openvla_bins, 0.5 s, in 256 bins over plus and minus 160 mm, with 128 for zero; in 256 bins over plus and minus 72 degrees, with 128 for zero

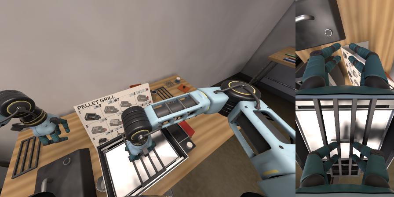R -28 213 421, 1 68 74, 87 -37 34, 33, tips 19 -23 131, 19 26 131, -19 26 131, -19 -24 131. L -388 165 456, 0 68 73, -25 -71 66, 19, tips 19 18 131, 19 -17 131, -19 -18 131, -19 18 131. Base. Head 0 47. Camera 663, 0 -68 -73

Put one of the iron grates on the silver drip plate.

129 128 128 128 128 128 42 128 128 128 128 128 128 128 128 128 128 128 128 128 128 128 128 128 128 44 128 128 128 128 128 128 128 128 128 128 128 128 128 128 128 128 128
